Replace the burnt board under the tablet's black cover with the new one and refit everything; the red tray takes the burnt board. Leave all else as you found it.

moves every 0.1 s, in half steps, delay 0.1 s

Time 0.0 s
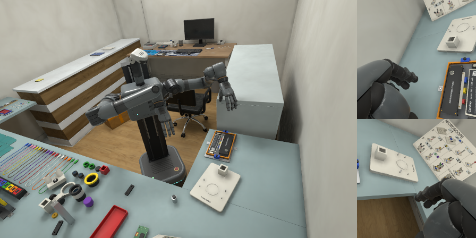C535 R462668469500600500532500405096t517487622i529606624m506607625r482607621e372626456 L554659500499600500467500595096t517513622i529394624m506393625r482393621e535662595

hold
Rm500498500
Rm500481499r501490501
Rm500456486r504458495
Ri500499500m500444464r505436468
Rm500456457r504447448
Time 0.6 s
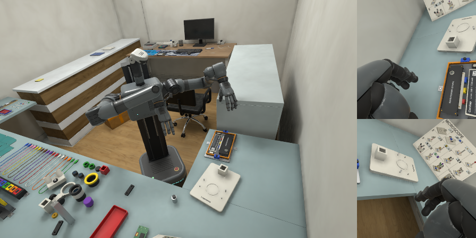C535 R462668469500600500532500405087t517487622i529606624m506575618r484580621e372626456 L554659500499600500467500595096t517513622i529394624m506393625r482393621e535662595

Rm500480467r501474453
Rr500496474
Rm500498493r500500492
Ri500499501m500500496r500500497
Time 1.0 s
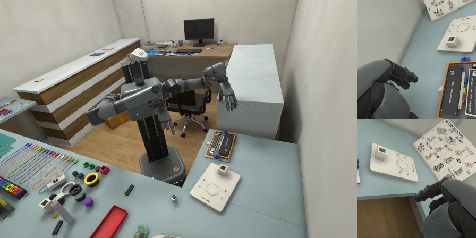C535 R462668469500600500532500405071t517487622i529605624m506544579r487540569e372626456 L554659500499600500467500595096t517513622i529394624m506393625r482393621e535662595

R500498500t500506502i499489502m500500497
R500494500t500511502i498483500
R500492500t500512502i499486499
Rt500511500i499490493
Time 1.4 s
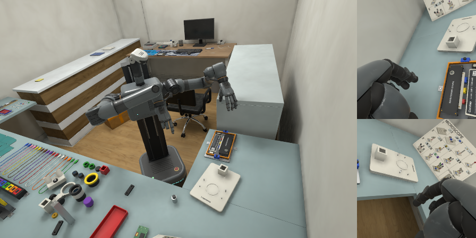C535 R462667469500600500532500405057t517494624i528591625m506544575r487540567e372626456 L554659500499600500467500595096t517513622i529394624m506393625r482393621e535662595

Rt500510494i499490486
Rt500509491i499489486
Rt500511485i499490490
Rt500511488i499490497
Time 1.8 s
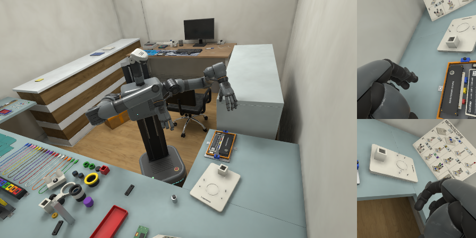C535 R462667469500600500532500405036t517508618i527577611m506544575r487540567e372625456 L554659500499600500467500595096t517513622i529394624m506393625r482393621e535662595

R498498501t500511492i499490499 L500498500
R498492501t500510497i499490500e500492500 L500492500e500492500
R500484500t500510499i499495500e500484500 L498482501e500482500
R500476500t500510500i500496500e500474500 L498474501e500474500
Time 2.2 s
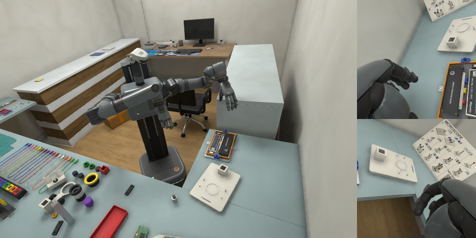C535 R462666469500600500532500405017t517521608i526566609m506544575r487540567e372625456 L554657500499600500467500595096t517513622i529394624m506393625r482393621e535662595

R500468500t500504500i500498499e500466500 L498468501e500468500
R500458500t501507497i499488494m500500497r500500498e500460500 L500458500e500460500
R500452500t500498499i500499500m500500499r500500499e500458500 L500452500e501456497
R500448500t500501500r500500501e500454500 L500448500e503454496
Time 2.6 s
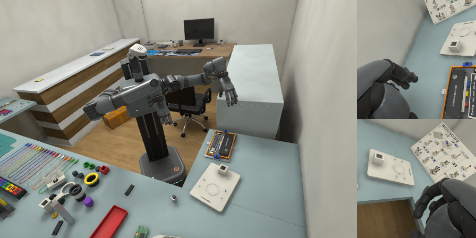C535 R462658469500600500532500405005t518530607i525558606m506544574r487540566e372618456 L554649500499600500467500595096t517513622i529394624m506393625r482393621e535655595

R498452501t501507498i500497499m500499500r500500499e500454500 L500452500e502454499
R498454501t502517493i499486492m500500497r500500497e500456500 L500454500e500454500
R500458500t500499501i500502501m500500501r500501500e500456500 L500458500e500456500
R500460500t499494503r500500502e500458500 L498458501e500458500
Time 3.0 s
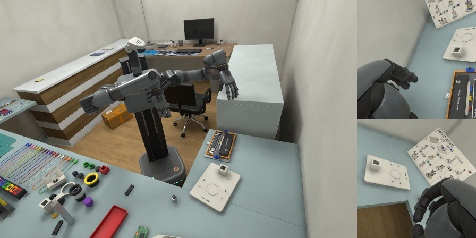C535 R462647469500600500532500405000t519539603i525552603m506544572r487540564e372608456 L554638500499600500467500595096t517513622i529394624m506393625r482393621e535644595

R500458500e500458500 L498458501e500458500
R500456500e500458500 L500456500e500458500
R500458500e500458500 L500458500e500458500
R500458500i500501500e500458500 L500458500e500458500
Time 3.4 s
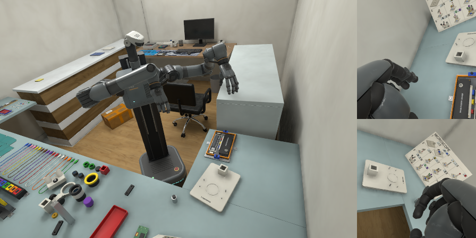C535 R462638469500600500532500405007t517530608i525562609m506544575r487540567e372598456 L554629500499600500467500595096t517513622i529394624m506393625r482393621e535635595

R500460500e500458500 L500460500e500460500
R500458500e500458500 L500458500e500460500
R498460501e500460500 L500460500e500460500
R498458501e500460500 L500458500e500458500
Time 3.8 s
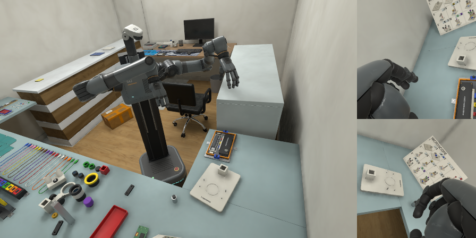C535 R462628469500600500532500405008t517530608i525563609m506544575r487540567e372589456 L554620500499600500467500595096t517513622i529394624m506393625r482393621e535626595

R500460500e500460500 L498460501e500460500
R500462500e500462500 L498462501e498462501
R500462500e500460500 L500462500e500460500
R500460500e500460500 L500460500e500458500
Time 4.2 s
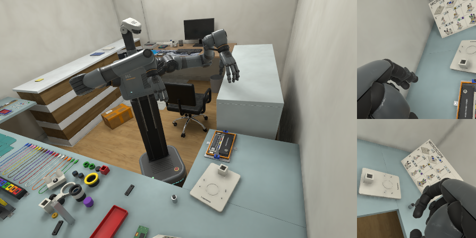C535 R462620469500600500532500405008t517530608i525563609m506544575r487540567e372580456 L554611500499600500467500595096t517513622i529394624m506393625r482393621e535617595

R499460498e500460500 L500460500e500460500
R498458501e500460500 L499458498e500458500
R498460501e500460500 L499460498e500460500
R500460500e500460500 L498458501e500460500
